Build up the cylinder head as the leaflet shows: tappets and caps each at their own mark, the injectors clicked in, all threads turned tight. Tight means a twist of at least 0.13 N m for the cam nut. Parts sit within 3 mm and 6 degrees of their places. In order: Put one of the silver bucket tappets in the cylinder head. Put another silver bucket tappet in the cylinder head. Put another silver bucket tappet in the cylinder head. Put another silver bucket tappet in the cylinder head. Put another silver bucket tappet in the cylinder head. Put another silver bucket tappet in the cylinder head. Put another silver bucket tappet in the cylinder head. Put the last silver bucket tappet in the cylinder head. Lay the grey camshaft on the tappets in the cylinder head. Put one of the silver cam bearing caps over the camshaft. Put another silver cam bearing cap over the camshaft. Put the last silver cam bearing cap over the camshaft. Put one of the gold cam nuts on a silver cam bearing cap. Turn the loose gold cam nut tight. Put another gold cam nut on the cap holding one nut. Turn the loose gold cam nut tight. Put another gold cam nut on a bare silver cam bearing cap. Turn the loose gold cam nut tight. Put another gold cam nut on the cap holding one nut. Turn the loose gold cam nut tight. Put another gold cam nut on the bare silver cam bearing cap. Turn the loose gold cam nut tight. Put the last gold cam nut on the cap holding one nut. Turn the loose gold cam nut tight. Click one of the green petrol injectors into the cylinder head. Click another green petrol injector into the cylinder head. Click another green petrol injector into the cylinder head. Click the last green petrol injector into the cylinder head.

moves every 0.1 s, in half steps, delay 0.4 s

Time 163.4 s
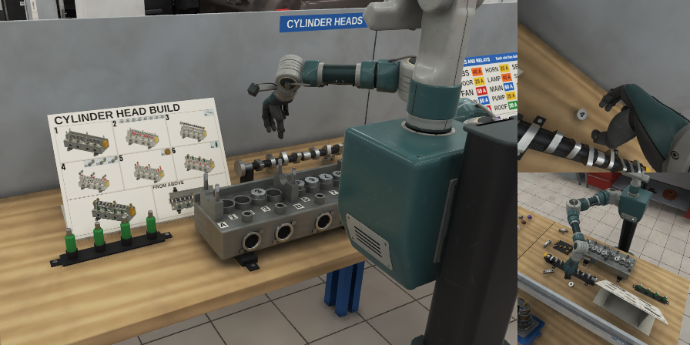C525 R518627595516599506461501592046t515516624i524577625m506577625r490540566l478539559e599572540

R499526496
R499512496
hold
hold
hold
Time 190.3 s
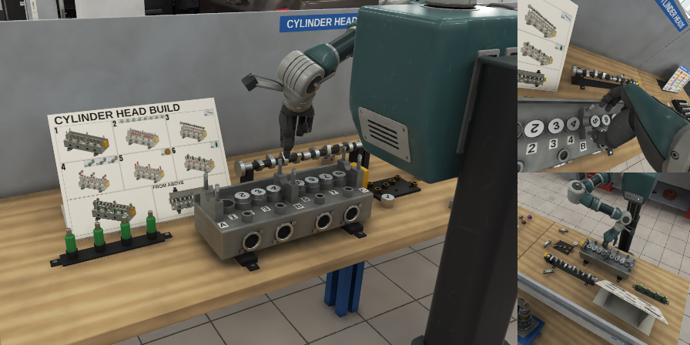C525 R521609517499600500507500600046t515516624i524577625m506577625r490540565l478540558e582535538

R607504550499586499500
R607504550499584499500
R604502550499582499500
R604502550500584500500
R604504550500584500500
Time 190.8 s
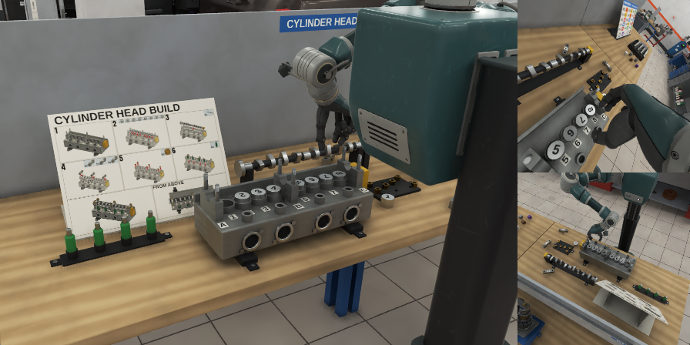C525 R551610532499600500577500563046t515516624i524577625m506577625r490541566l479540559e598527540

R603514549499582499500e591512481
R597528546499580499500
R582554538501568499500
R564578531501554499500
R538592517500532500500
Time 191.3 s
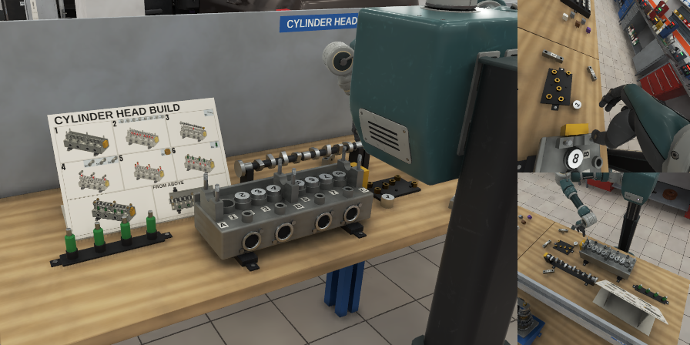C525 R578611545499600500600501495046t515516624i524577625m506577625r490541566l479540559e623531539

R515590508500514500500
R503578500
R500562497
R500542497
R500526497
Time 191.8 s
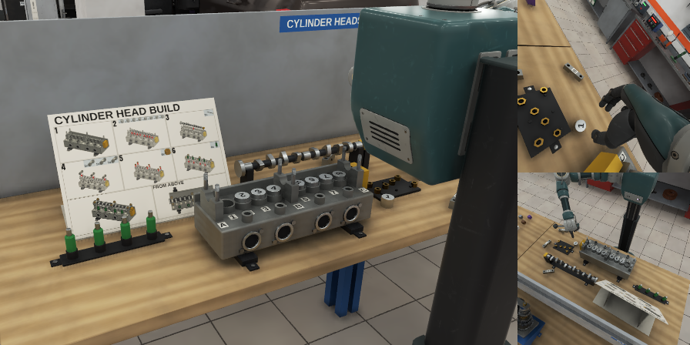C525 R595628553500600500587500450046t515516624i524578625m506577625r490541566l479540559e635539535

R497512497
hold
hold
hold
R500498497
